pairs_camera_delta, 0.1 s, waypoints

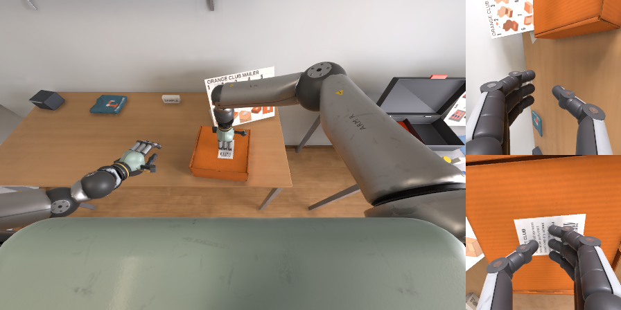R -33 -57 788, 0 44 90, -9 89 -44, 14, tips 0 -17 145, 23 17 147, 0 15 147, -23 15 146. L -326 -15 637, 21 -42 89, -15 88 45, 26, tips 0 23 145, 23 -21 146, 0 -21 147, -23 -21 146. Base. Head 0 60. Camera 1622, 0 -49 -87

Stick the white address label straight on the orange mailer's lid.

R: position x=-1 y=+8 z=-3 thumb thumb_x=+0 thumb_y=+0 thumb_z=+0 index index_x=+0 index_y=-2 index_z=-1 middle middle_x=+0 middle_y=+0 middle_z=-1 ring ring_x=+0 ring_y=+0 ring_z=+0 | L: position x=+0 y=+0 z=+0 rotation rx=+0.0 ry=-0.1 rz=-0.1 grip=-1 thumb thumb_x=+0 thumb_y=+0 thumb_z=+0 index index_x=+0 index_y=+0 index_z=+0 middle middle_x=+0 middle_y=+0 middle_z=+0 ring ring_x=+0 ring_y=+1 ring_z=+0 | base forward=+0 left=+0 turn_left=+0.0 | head pan=-0.2 tilt=-0.1
